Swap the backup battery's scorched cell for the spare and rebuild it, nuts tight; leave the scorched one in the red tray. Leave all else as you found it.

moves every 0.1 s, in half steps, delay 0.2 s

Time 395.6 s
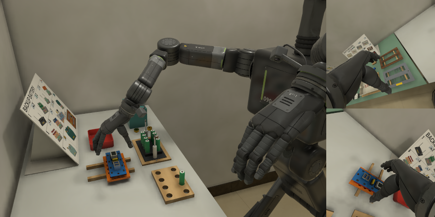C525 R454629448500600500406500467096t515488623i522606624m504607626r488586622l473595607e504560528 L546569348500600500590500543096t515512623i521394624m504394625r487393622l472396602e624564324

Rr501480459l504467453
Rr501497482l501493470
Rl500501488
Rr501500498l500501497
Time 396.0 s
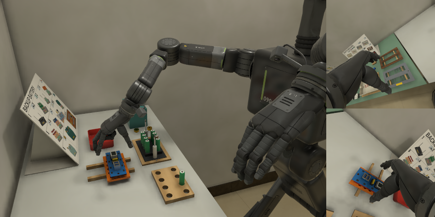C525 R454629448500600500406500467096t515488623i523606624m506606626r490540571l479538564e504560528 L546569348500600500590500543096t515512623i521394624m504394625r487393622l472396602e624564324

Rt500506501i500496501m500498500r500501496l500500497
R502482503t500511501i500489501m500493500r500501496
R507462507t500515501i500485501m500488500
R525448522t500513500i500488500m500489500
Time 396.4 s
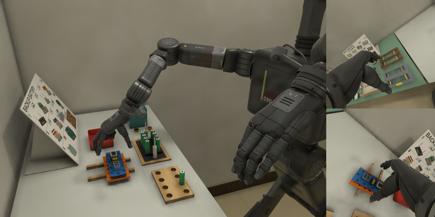C525 R455628448500600500406500467093t515494624i523600625m506604626r490540567l478539560e504559528 L546569348500600500590500543096t515512623i521394624m504394625r487393622l472396602e624564324

R547448543t500512500i501488500m500489500
R566464563t500513500i500488500m500488500e532482573
R579484574t500515500i500488500m500488500
R587496579t500513500i500488500m500488500
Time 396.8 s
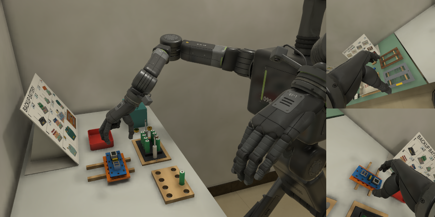C525 R462619455500600500406500467060t515511624i524583625m506588626r490540566l478539559e508555539 L546569348500600500590500543096t515512623i521394624m504394625r487393622l472396602e624564324

R585500577t500510500i500488500m500488500
R582500575t500507500i500495500m500488500
R580502573t500502500i500495500
R567514561t500503500m500494500
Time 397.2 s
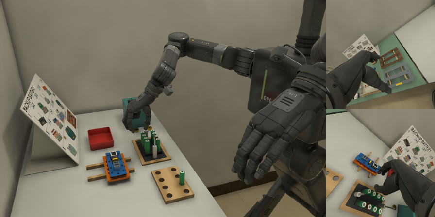C525 R480618471500600500406499467031t515525624i524569625m506573626r490540566l478539559e518558556 L546569348500600500590500543096t515512623i521394624m504394625r487393622l472396602e624564324

R551532545t500503499i500497499m500498499
R528540527t500501500i500499500m500498500e521510517
R512536511t500504499i500497499m500497499
R503522500t501511497i499494499m500494498r500500497l501501498
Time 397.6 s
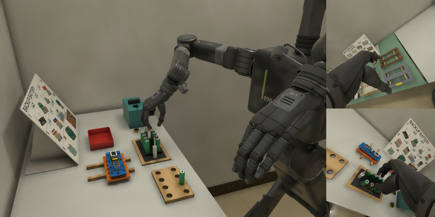C525 R490624481500600500406500467024t515528624i524566625m506567625r490540566l478539559e527562566 L546569348500600500590500543096t515512623i521394624m504394625r487393622l472396602e624564324

Rt500499500i500501500m501500500r500500499l501500500
Rt500496501i500503501l500500501
Rm500503501r500500501
Rr500500501
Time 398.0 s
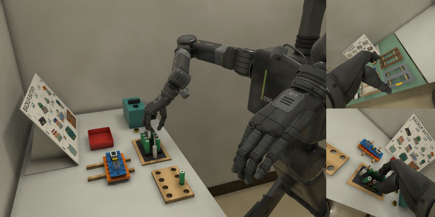C525 R491627481500600500406500467021t515530624i523565625m507565625r490540565l479539559e527562566 L546569348500600500590500543096t515512623i521394624m504394625r487393622l472396602e624564324

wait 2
R500512500
R500526500
R500536500
R500536500
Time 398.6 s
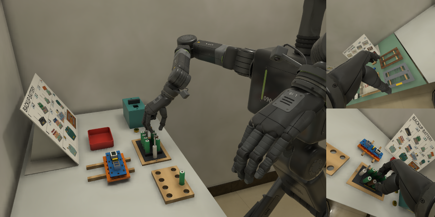C525 R491628481500600500406500467024t515528624i523566625m506566625r490540566l478539560e526563566 L546569348500600500590500543096t515512623i521394624m504394625r487393622l472396602e624564324

R501532502
R501524502
hold
hold
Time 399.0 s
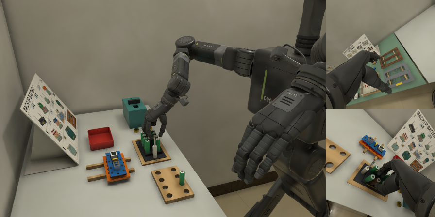C525 R491635481500600500406500467024t515528624i523566625m506566625r490540566l478539560e525565565 L546569348500600500590500543096t515512623i521394624m504394625r487393622l472396602e624564324

hold
R500500500
hold
hold
hold
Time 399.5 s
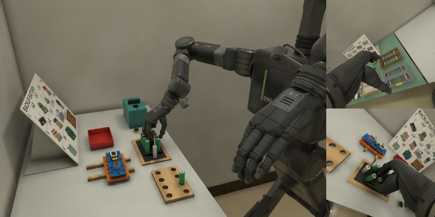C525 R491637481500600500406500467024t515528624i523566625m506566625r490540566l478539560e525565564 L546569348500600500590500543096t515512623i521394624m504394625r487393622l472396602e624564324

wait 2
Rt500504500i500496500m500497500
Rt500505500i500495500m500496500
Ri500495500m500496500
Rt500504500i500494500m500496500
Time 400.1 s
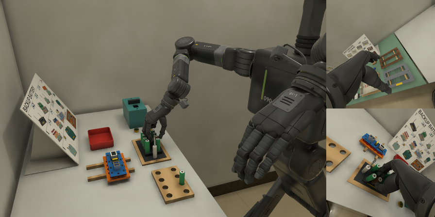C525 R491637481500600500406500467018t515530624i523563626m506564625r490540566l478539560e525565564 L546569348500600500590500543096t515512623i521394624m504394625r487393622l472396602e624564324

Rt500504500i500495500m500496500
Rt500499500i500498500m500496500
Rt500501500i500498499m501500500
Rt501507498i499496499m500499499r500500499l501500499
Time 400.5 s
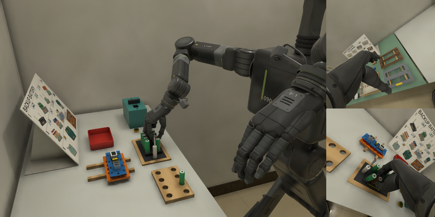C525 R491637481500600500406500467013t515532625i524559626m506560625r490540566l478539560e525565564 L546569348500600500590500543096t515512623i521394624m504394625r487393622l472396602e624564324

Rt501514496i499494498m500497498r500500497l501500497
Rt501515496i499493498m499495498
R502494499m500494498r500500497l501500497
R502480499t502513496i499492497r500500497l501500497
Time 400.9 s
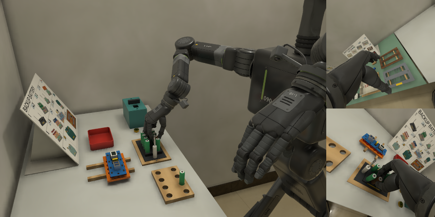C525 R491637481500600500406500467011t515534624i524558626m506560625r490540564l479539557e525565564 L546569348500600500590500543096t515512623i521394624m504394625r487393622l472396602e624564324

R500466500r500500497
R500458500m499493497r500500497l500500498
R500448500r500500497l500500498
R501434502t502514496l500501498
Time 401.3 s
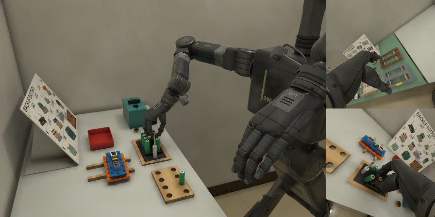C525 R490631481500600500406500467010t515534624i524558625m507560625r490540560l479539554e526564565 L546569348500600500590500543096t515512623i521394624m504394625r487393622l472396602e624564324

R498418501t502514495r500501498
R491404501e509476506
R477404506l500501499e508472504
R443428516r499501499
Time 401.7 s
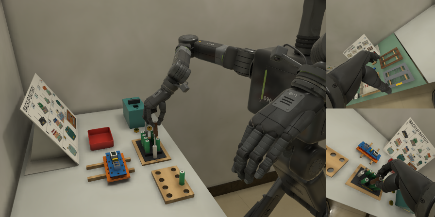C525 R490615481500600500406500467010t515534624i524558625m506560625r491541558l479540552e529560567 L546569348500600500590500543096t515512623i521394624m504394625r487393622l472396602e624564324

R412458525
R394482530
R392496531t503514496r500501499l500501499
R391498532
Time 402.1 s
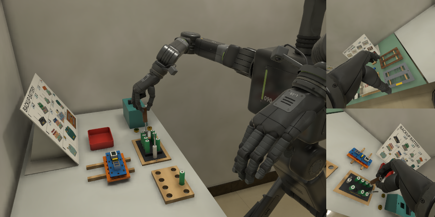C525 R474605485501600500406501467010t515534624i524558625m506560625r490541557l479541552e528558567 L546569348500600500590500543096t515512623i521394624m504394625r487393622l472396602e624564324

R392498531
R394498533
R392500531e469490466
R392508531e468490461
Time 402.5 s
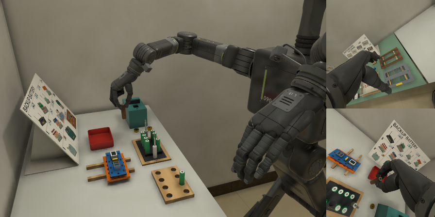C525 R452605492501600500406501467010t515534624i524558625m506559625r490542556l478542551e524557562 L546569348500600500590500543096t515512623i521394624m504394625r487393622l472396602e624564324

R399522529
R420550524501502502500
R445570516
R472580509
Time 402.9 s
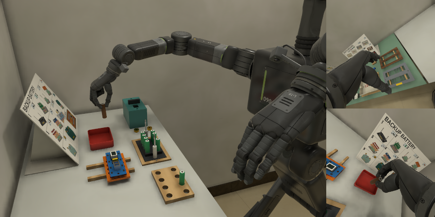C525 R432610498501600500406501467010t515534624i524558625m506559625r490542556l478542551e517557554 L546569348500600500590500543096t515512623i521394624m504394625r487393622l472396602e624564324

R491570504
R501552502
R504534499
R504516499
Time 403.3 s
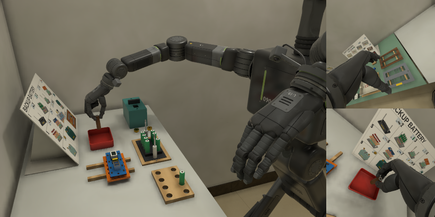C525 R428625499501600500406501467010t515534624i524558625m506559625r490542556l478542551e514562551 L546569348500600500590500543096t515512623i521394624m504394625r487393622l472396602e624564324

hold
hold
hold
hold
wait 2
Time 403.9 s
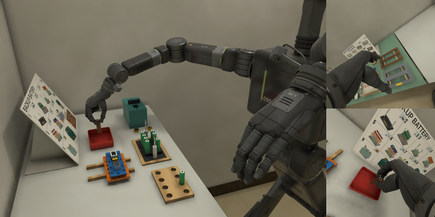C525 R428627499500600500405501467010t515534624i524558625m506559625r490542556l478542551e514563551 L546569348500600500590500543096t515512623i521394624m504394625r487393622l472396602e624564324

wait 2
R506510501499500506500e505496507
R508526501499500508500
R508538501500500507500
R504542499
R502532499
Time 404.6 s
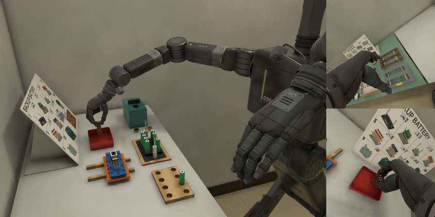C525 R428632499496600500406497467010t515534624i524558625m506559625r490542556l478542551e515563552 L546569348500600500590500543096t515512623i521394624m504394625r487393622l472396602e624564324

R502522499
hold
R503502500
hold
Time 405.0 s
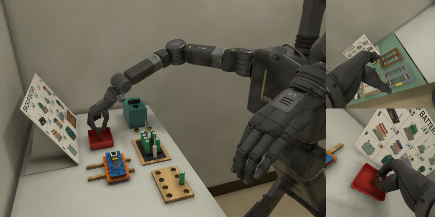C525 R428638499496600500406496467010t515534624i524558625m506559625r490542556l478542551e514565551 L546569348500600500590500543096t515512623i521394624m504394625r487393622l472396602e624564324

hold
Rt501507498i499496499m500497499
Rt499500500i500499500m500499500
Rt500499500i500501500m500501500
R503496500t500499500i500502500m500502500
Rt500499500i500503500m500503500
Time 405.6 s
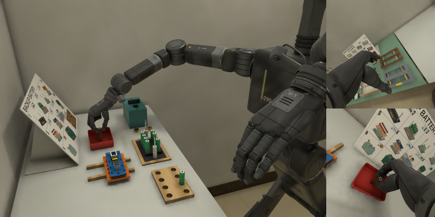C525 R428638499496600500406496467013t515532625i525559626m506560625r490542556l478542551e514565551 L546569348500600500590500543096t515512623i521394624m504394625r487393622l472396602e624564324

Rt500498500i500503500m500503500
Rt500492500i500509500m500508500r500500503l500499503
Ri499509500r500499504
Ri499506500r500497505l501498506
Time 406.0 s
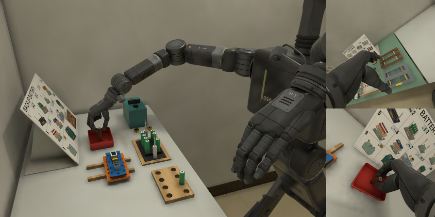C525 R429637499496600500406496467020t515529625i525564626m506565625r490542557l478541551e514565551 L546569348500600500590500543096t515512623i521394624m504394625r487393622l472396602e624564324

Rr500499505
Rr500500504l500500503
Rr500501503l500500502
Rr500500502l500500502
